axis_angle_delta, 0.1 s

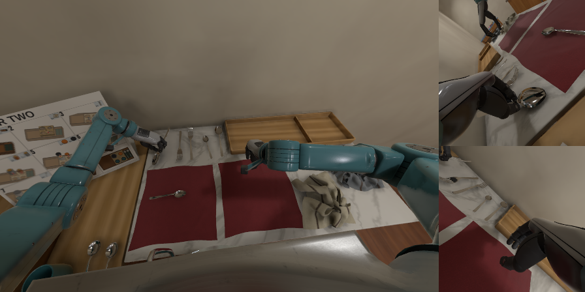R 401 -165 928, 0 0 -100, 100 -1 0, 30, tips 15 24 124, 21 69 126, 4 69 125. L 547 215 870, 12 -1 -99, 7 100 0, 0, tips 15 -41 123, 21 -54 125, 4 -56 125. Base. Camera 127 -9 1402, 60 -8 -79, -13 -99 0

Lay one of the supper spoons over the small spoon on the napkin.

right position: 0.0 0.0 0.0; gripper: 3.0; thumb: 0.0 0.0 0.0; index: 0.0 0.0 0.0; middle: 0.0 0.0 0.0
left position: -0.2 -0.1 0.6; rotation: -0.65 0.73 0.22 0.1; gripper: 0.0; thumb: 0.0 -0.1 0.0; index: 0.0 0.1 0.0; middle: 0.0 0.0 0.0
base: 0.0 0.0 0.0
